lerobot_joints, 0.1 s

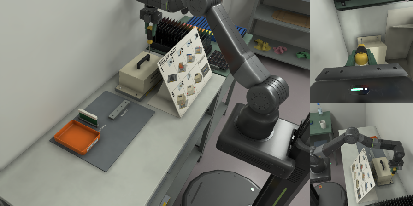R joints 16 63 32 0 85 75, 729 -264 220, -1 0 -100, -100 2 1, 31. Torso joints 527. Base. Camera 74 901 934, 34 -66 -68, -87 -50 5
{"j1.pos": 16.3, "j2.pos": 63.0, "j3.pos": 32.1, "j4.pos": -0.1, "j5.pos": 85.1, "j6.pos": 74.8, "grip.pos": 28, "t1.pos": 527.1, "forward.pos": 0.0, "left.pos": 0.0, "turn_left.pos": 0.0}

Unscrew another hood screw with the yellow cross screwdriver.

{"j1.pos": 16.3, "j2.pos": 62.9, "j3.pos": 32.2, "j4.pos": -0.1, "j5.pos": 85.1, "j6.pos": 74.7, "grip.pos": 20, "t1.pos": 527.1, "forward.pos": 0.0, "left.pos": 0.0, "turn_left.pos": 0.0}
